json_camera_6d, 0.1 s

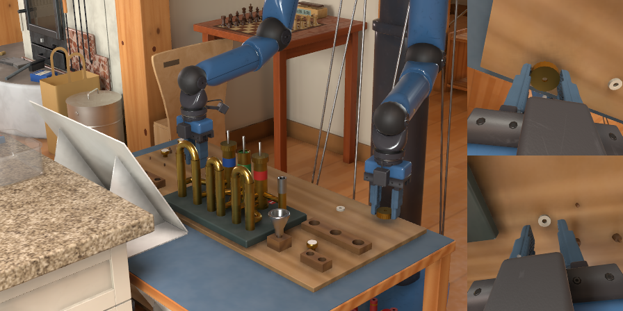R -98 15 2057, 3 93 37, -69 -25 68, 35. L 350 126 1785, 2 93 36, -83 -18 52, 39. Base. Camera 829, -3 -93 -37
{"right": {"position": [-0.098, 0.015, 2.057], "rotation": [-0.727, 0.276, -0.629, -0.686, -0.253, 0.682], "gripper": 0.035}, "left": {"position": [0.350, 0.126, 1.785], "rotation": [-0.554, 0.310, -0.773, -0.833, -0.185, 0.522], "gripper": 0.039}, "base": [0.000, 0.000, 0.000]}

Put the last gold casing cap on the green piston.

{"right": {"position": [-0.098, 0.015, 2.057], "rotation": [-0.728, 0.274, -0.629, -0.685, -0.254, 0.683], "gripper": 0.035}, "left": {"position": [0.314, 0.091, 1.781], "rotation": [-0.372, 0.325, -0.870, -0.928, -0.120, 0.352], "gripper": 0.029}, "base": [0.000, 0.000, 0.000]}
